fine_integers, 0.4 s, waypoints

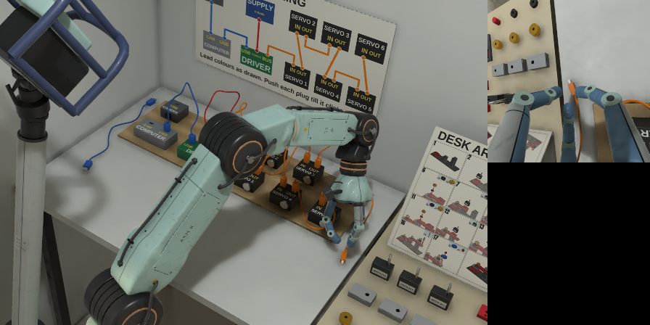R 439 -255 56, -43 -26 -87, 53 70 -48, 24, tips 0 -20 146, 17 10 147, -17 10 146. Base. Camera -607 -607 1152, 66 40 -64, 56 -83 5
43920,-25463,5618,-9442,-25929,5827,2408,0,-2023,14629,1726,1013,14652,-1733,974,14631,0,0,0

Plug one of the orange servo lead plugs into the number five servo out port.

44188,-25465,5228,-13730,-22020,7703,2444,0,-2031,14628,1752,1038,14665,-1763,982,14642,1,1,0
